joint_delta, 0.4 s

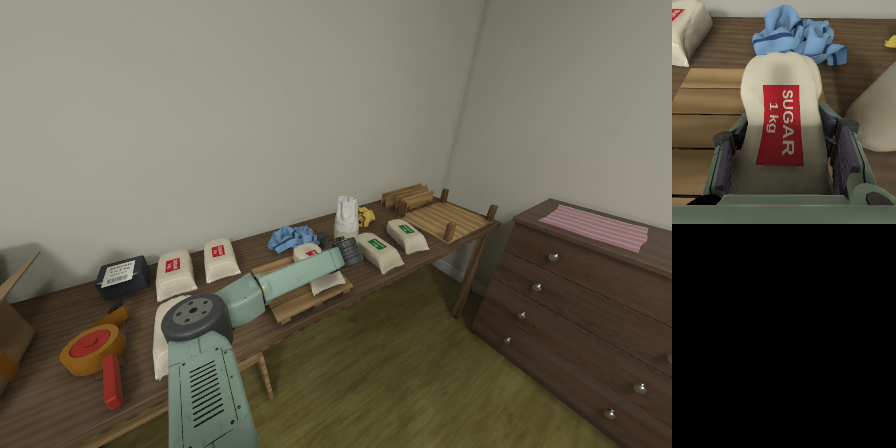R joints -19 87 92 94 144 86 -89, 892 -214 68, 76 15 -64, 20 -98 0, 74. Torso joints 599. Base. Camera 242 -34 595, 81 -32 -48, -37 -93 0

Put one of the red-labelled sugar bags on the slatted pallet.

R499490510501513495493496 B500500500
